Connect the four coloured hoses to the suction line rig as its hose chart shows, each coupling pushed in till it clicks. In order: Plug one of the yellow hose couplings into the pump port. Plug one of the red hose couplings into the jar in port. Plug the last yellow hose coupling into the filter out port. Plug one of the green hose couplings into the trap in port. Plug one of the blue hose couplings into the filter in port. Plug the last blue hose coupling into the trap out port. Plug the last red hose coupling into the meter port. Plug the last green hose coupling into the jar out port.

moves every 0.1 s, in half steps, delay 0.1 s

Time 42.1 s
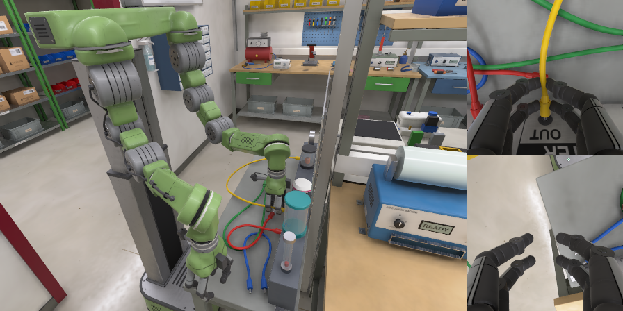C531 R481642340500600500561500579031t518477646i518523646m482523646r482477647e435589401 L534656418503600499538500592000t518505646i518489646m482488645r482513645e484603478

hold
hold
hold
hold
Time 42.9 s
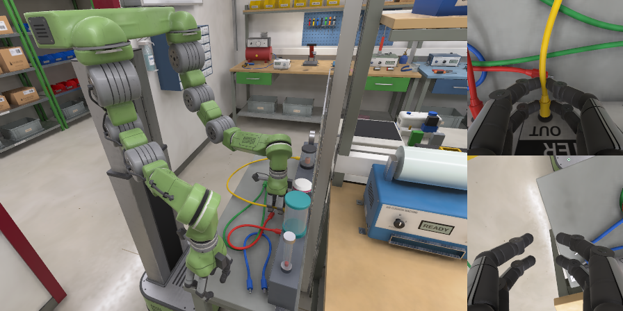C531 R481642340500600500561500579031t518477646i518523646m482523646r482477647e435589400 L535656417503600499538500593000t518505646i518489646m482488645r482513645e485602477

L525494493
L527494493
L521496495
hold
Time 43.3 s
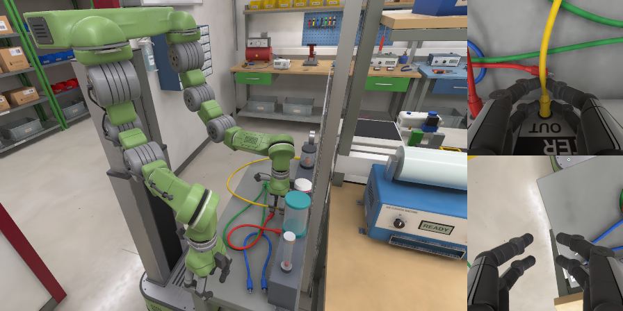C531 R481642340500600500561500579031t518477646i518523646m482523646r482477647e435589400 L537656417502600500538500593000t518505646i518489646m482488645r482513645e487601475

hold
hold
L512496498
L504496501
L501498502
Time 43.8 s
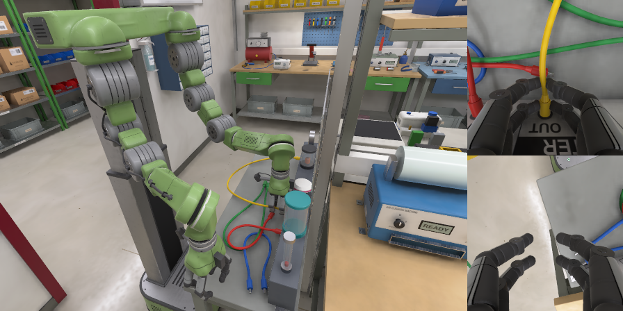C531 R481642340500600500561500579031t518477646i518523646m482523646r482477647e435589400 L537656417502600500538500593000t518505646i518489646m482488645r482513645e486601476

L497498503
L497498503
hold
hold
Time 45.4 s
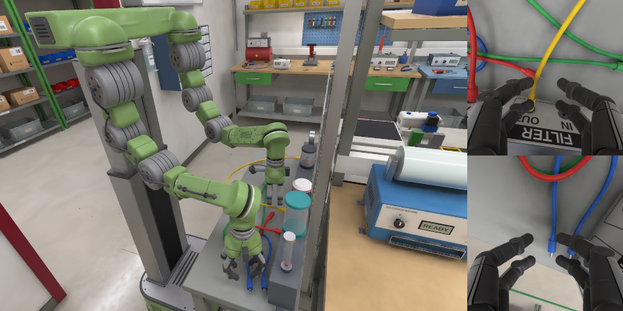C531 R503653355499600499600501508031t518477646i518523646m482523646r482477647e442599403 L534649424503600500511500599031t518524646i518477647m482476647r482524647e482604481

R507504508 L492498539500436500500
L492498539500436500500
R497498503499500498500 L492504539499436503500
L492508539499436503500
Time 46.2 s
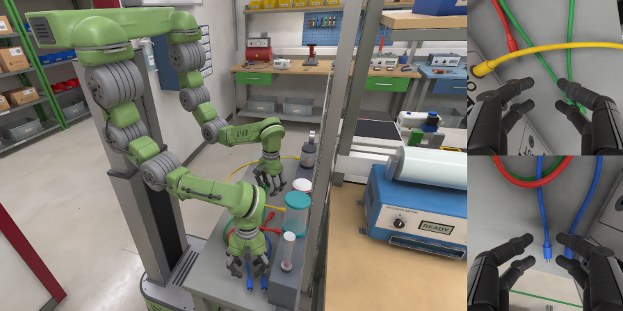C531 R505655357500600499600500499031t518477646i518523646m482523646r482477647e443600403 L531651439501600501424500565030t518524646i518477647m482477646r482523647e477611492

L495514527498450501500
L495510523500460500500
L495508517500472500500
L496506512500482500500
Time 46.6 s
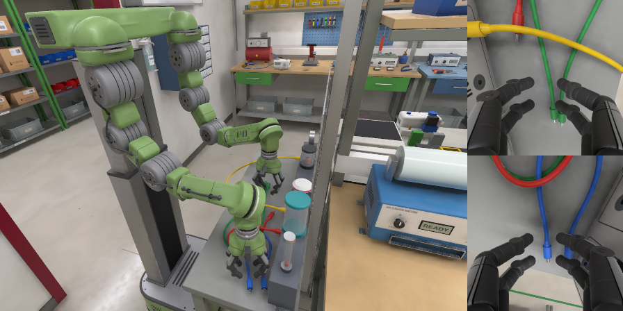C531 R505655357500600499600500499031t518477646i518523646m482523646r482477647e443600403 L530654444501600500408501539030t518524646i518477647m482477646r482523647e475613494

L498502507500492500500
hold
hold
R501510502500498500500t500502500i500498500m500498500r500502500
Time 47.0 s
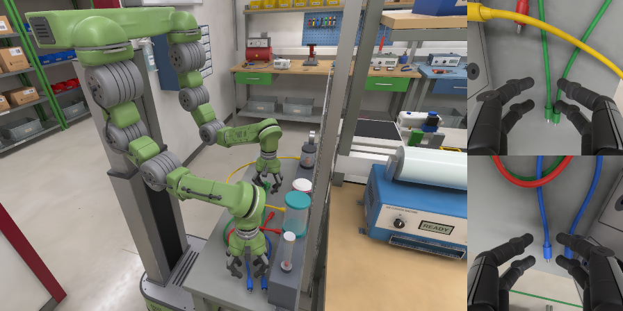C531 R505655357500600499600500499031t518477646i518523646m482523646r482477647e443600403 L530655445501600500405500531030t518524646i518477647m482477646r482523647e475614495

R503522501500496500500t500504499i500495499m500495499r500506499
R503534503500496500500t500514495i500481493m500481493r500520492e502504499
R501538504502496499500t500502500i500498500m500498500r500503500
R499530503t500508497i500488496m500488496r500512496
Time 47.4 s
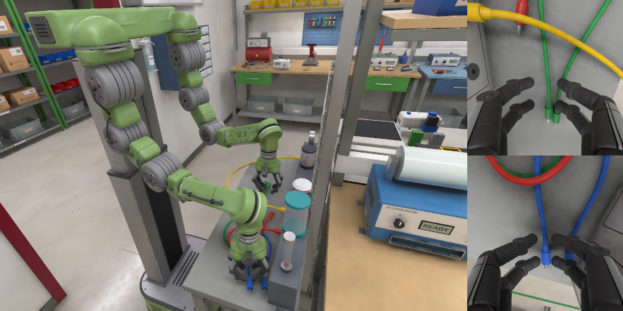C531 R505660357499600500600501501011t518486644i518512643m482512643r482489643e444601403 L530655445501600500405500532030t518524646i518477647m482477646r482523647e475614495

R498518501t500494503i500509504m500509504r500490504
R499510503m500508503r500490503
Ri500509503m500510503r500488503
Rr500495502
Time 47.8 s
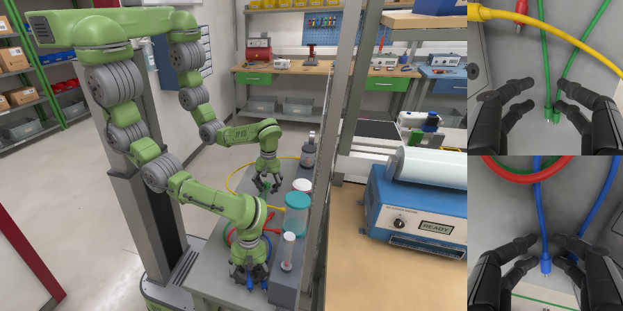C531 R506664357500600500600500502021t518481646i518518646m482518646r482481646e444602403 L530655445501600500405500532030t518524646i518477647m482477646r482523647e475614495

Rt500498500i500502501m500504501r500498501
hold
R496502501i500501500m500502501 L497500497500498500500t500499500i500501500m500501500r500498500
L495502487500496500500t500491497i500513496m500513496r500487496
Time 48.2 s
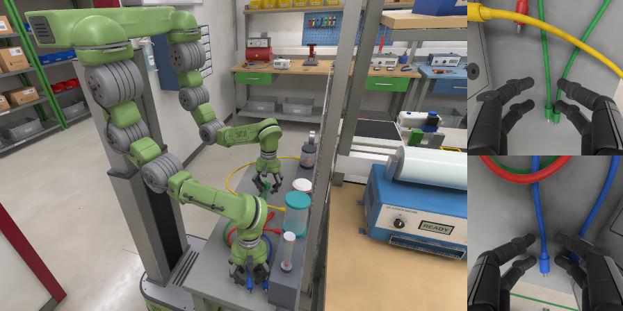C531 R506664357500600500600500502024t518479646i518520647m482521646r482479647e444601403 L530655445501600500405500532030t518524646i518477647m482477646r482523647e475614495

L493510473500492500500t500498500i500502500m500502500r500498500
R498502501500500500500m500501501 L491520463498488501500t500494498i500510497m500510497r500490497
L490528465499488503500t500502502i500496502m500496502r500504502
Rm500501501 L493532479
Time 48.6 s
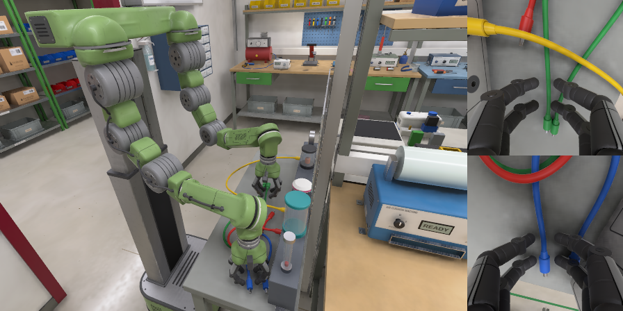C531 R506664357500600500600500502025t518479646i518521646m482521647r482479647e444602403 L528658439500600500403500525016t518517645i518485645m482485645r482515645e475614493

L495530493r500506502
L497522499t500501500
L498512501
Li500499500
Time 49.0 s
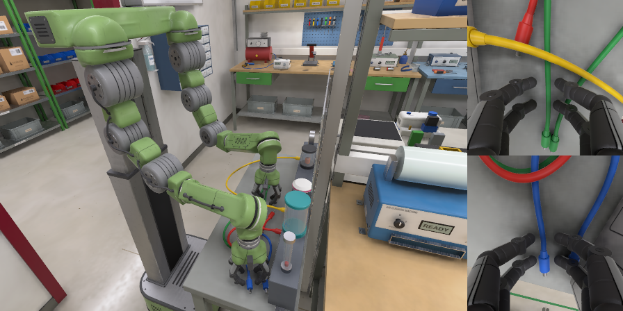C531 R506664357500600500600500502025t518479646i518521646m482521647r482479647e444602403 L528663437499600500403499524024t518520647i518480647m482480647r482520647e476614492

L500500511
Rm500501500 L502498525499502498500
L504498537499504498500
L504498543500504500500
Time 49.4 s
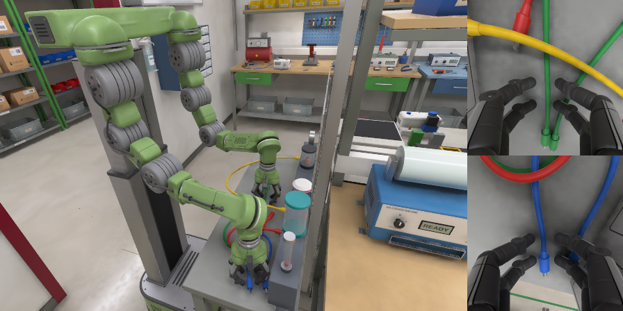C531 R506664357500600500600500502025t518479646i518521646m482521647r482479647e444602403 L528663440500600500403500525025t518520646i518479647m482480647r482520647e475615493

L504500543500504500500
L506498540500504500500
Rm500500501 L504498537500504500500
L503500533502504499500
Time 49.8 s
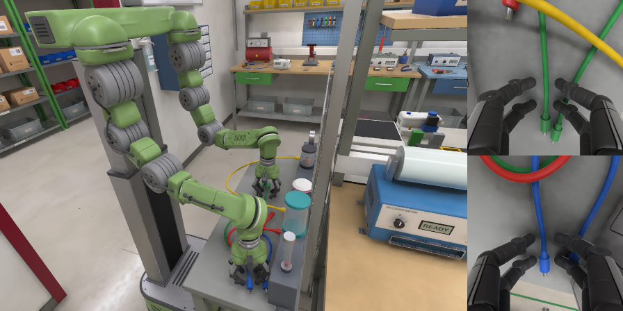C531 R506664357500600500600500502025t518479646i518521646m482521647r482479647e444602403 L529663449500600499404500528025t518520646i518479647m482480647r482520647e472616498

L504502528502504499500
Rr500500501 L505504526
Rr500501500 L503502520
Rr500501500
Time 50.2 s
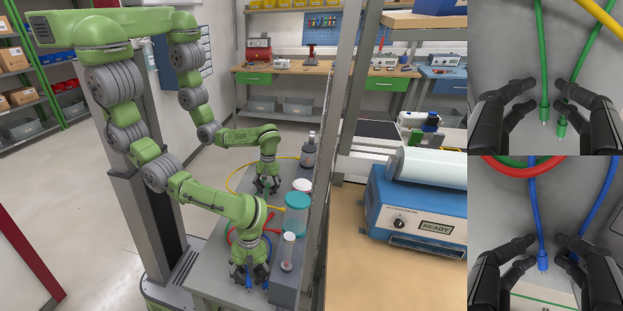C531 R506663357500600500600500502025t518479646i518521646m482521647r482479647e444602403 L531664454500600500405500530025t518520646i518480647m482480647r482520647e471617501

Rr500500499 L499502504
Lm500499500
Rm500499500 Lr500501500
Rt500502500i500498500m500496499r500502500 Lt500498500i500503500m500502500r500497500
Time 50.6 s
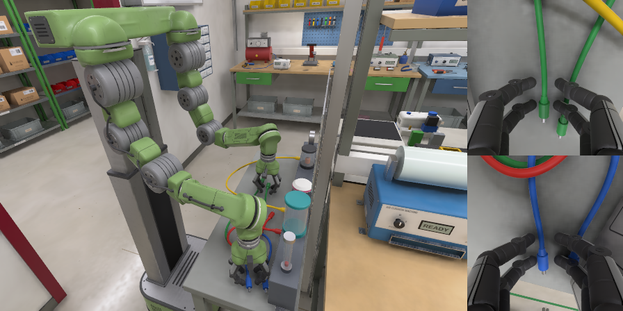C531 R506664357500600500600500502025t518479646i518521646m482521647r482479646e444602403 L531664455500600500405500530024t518520646i518480646m482480646r482520647e471617501

Rt500505500i500495500m500494499r500504500 Lt500495500i500505500m500505500r500495500
hold
Rt500505500i500495500m500496500r500504500 Lt500495500i500505500m500505500r500495500
Rt500505500i500496500m500496500r500504500 Lt500495500i500505500m500505500r500495500
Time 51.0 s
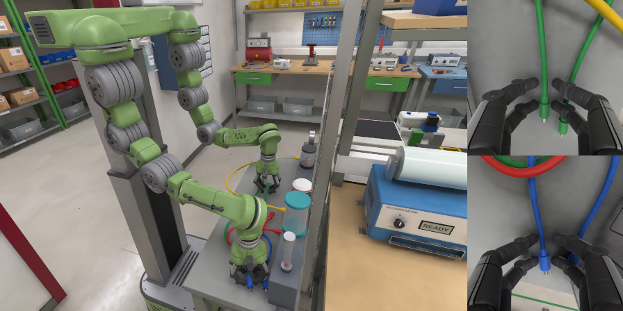C531 R506664357500600500600500502017t518484646i518517646m482516646r482483646e444602403 L531664455500600500405500530016t518516646i518484646m482484646r482516646e471617501

Rt500505500i500496500m500496500r500504500 Lt500495500i500505500m500502500r500495500
Rt500505500i500496500m500501500r500499500 Lt500495500i500505500m500499500r500500499
Rt500505500i500496500 Lt500495500i500505500r500501499
Rt500505500i500496500 Lt500495500i500505500r500501500
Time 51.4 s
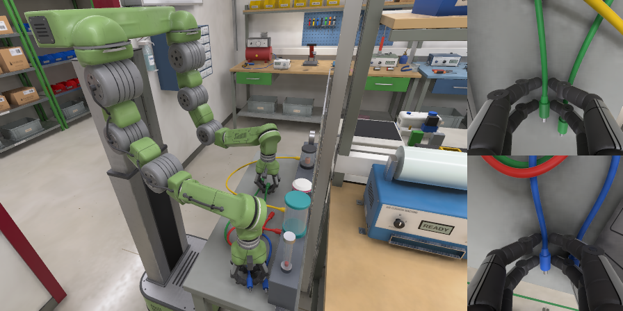C531 R506664357500600500600500502007t518489647i518512647m482515646r482483646e444602403 L531663455500600500405500530006t518510647i518488647m482484647r482515646e471617501

Rt500506500i500495500 Lt500494500i500506500m500501500
Rt500507499i500494499 Lt500484492i500523488m500523490r500479491
R499504503t500508499i500493499 Lt500469480i500542470m500542474r500459474
Rt500511495i500486494m500489496r500511496 Lt500459468i500553451m500552457r500449457
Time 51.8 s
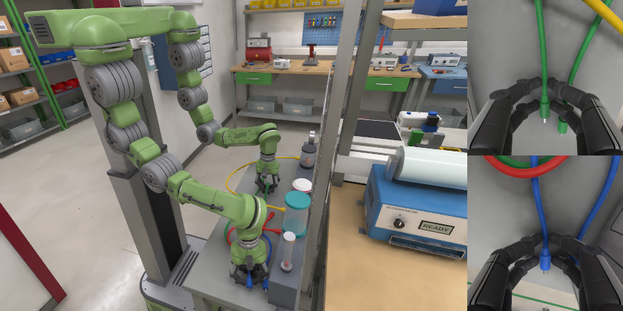C531 R505663357500600500600500502006t518490648i518512648m482516646r482483646e444601403 L531663455500600500405500530004t518509647i518489647m482487646r482513646e471617501

Rt500526485i500465479m500468483r500532484 Li500553452r500450458
Rt500538472i500450459m500454466r500546467 Lm500550458
Rt500541468i500447452m500451460r500549460 Lt500461470
Ri500447453r500548461 L498502501
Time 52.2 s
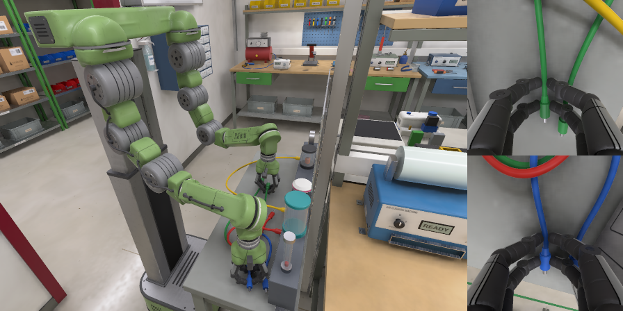C531 R506663357500600500600500502004t519492647i518511647m482512645r482487645e444601403 L531663455500600500405500530003t518508647i518489647m482488646r482513646e471617501

L499494503
L501482504500502500500
L507466508500512500500
L511456513500526500500
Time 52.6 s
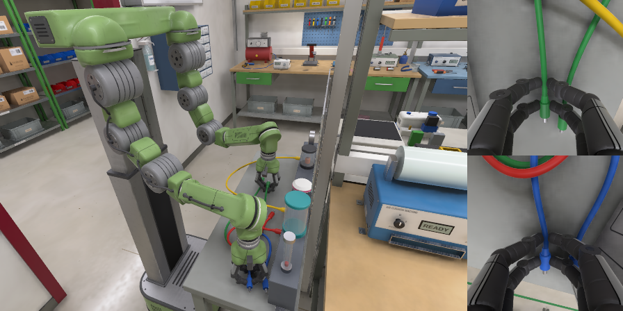C531 R506663357500600500600500502003t519492647i518511647m482512645r482487645e444602403 L531661455500600500405500531003t518508647i518489647m482488646r482513646e471617501

L513458519500542500500
L516464522500552500500
L519472525501556502500
L523476528501558502500
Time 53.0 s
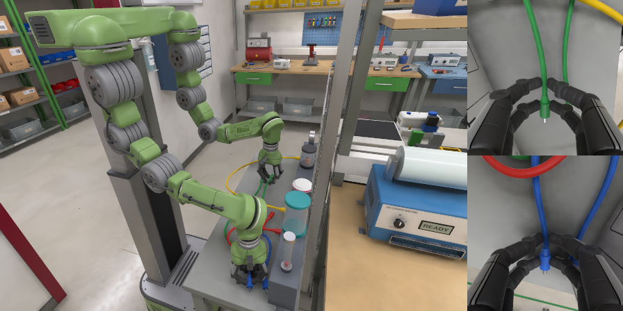C531 R506663357500600500600500502003t519492647i518511647m482512645r482487645e444602403 L534653459500600500419500558003t518508647i518489647m482488646r482513646e473614501

L523482530502558499500
L525486529502558499500
L526490531500560500500
L526496533500558500500
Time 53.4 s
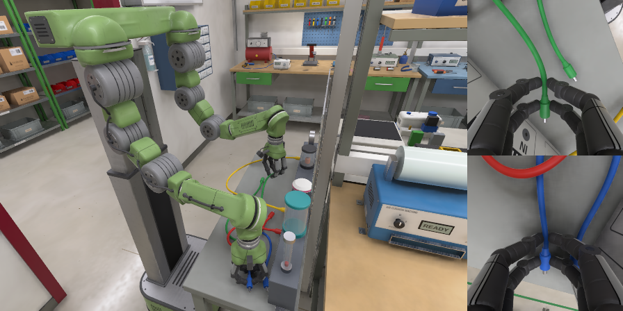C531 R506663357500600500600500502003t519492647i518511647m482512645r482487645e444602403 L539650465500600500449499586003t518508647i518489647m482488646r482513646e475611501

L523502534500558500500
L521506535502558499500
L519512536500560500500
L514518535500558500500
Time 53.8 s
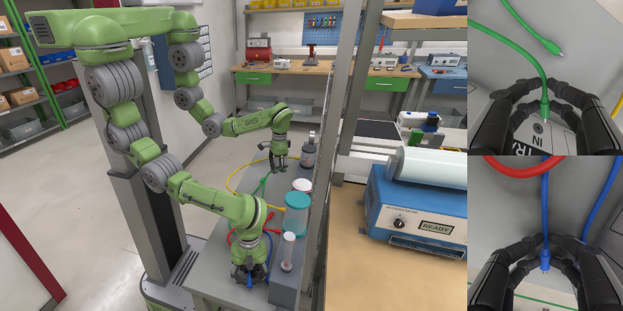C531 R506663357500600500600500502003t519492647i518511647m482512645r482487645e444602403 L545651473499600500493500600003t518508647i518489647m482488646r482513646e477609503

L513518531499554498500
L513518525501546497500
L517516517502538499500
L519512512500530500500
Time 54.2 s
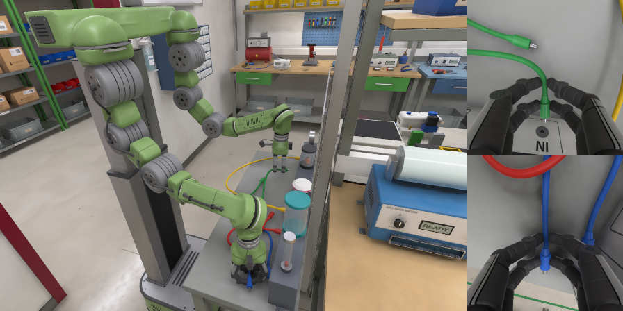C531 R506663357500600500600500502003t519492647i518511647m482512645r482487645e444602403 L547654478500600501523499597003t518508647i518489647m482488646r482513646e477609505

L518506504500518500500
L515504499500510500500
L510500499
hold
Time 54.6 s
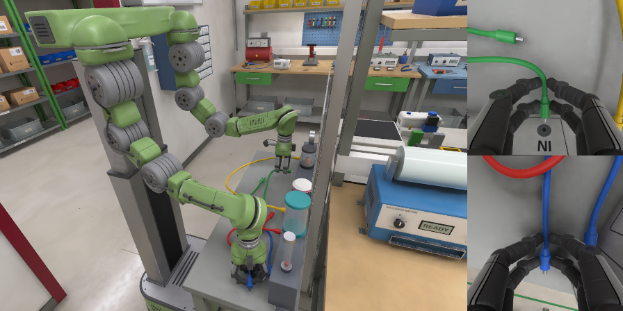C531 R506663357500600500600500502003t519492647i518511647m482512645r482487645e444602403 L551656478499600501535500594003t518508647i518489647m482488646r482513646e480609504

hold
L498498501
hold
L504498499499504498500
L510498499499508498500
L514498497
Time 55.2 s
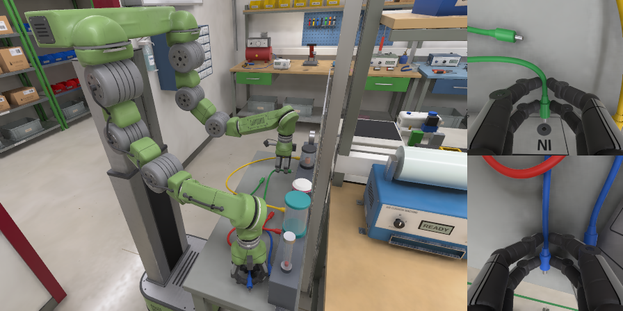C531 R506663357500600500600500502003t519492647i518512647m482512645r482487645e444602403 L551656478500600500536500593003t518508647i518489647m482488646r482513646e481609504

L514500497
L511500496
L511500496
L513500495
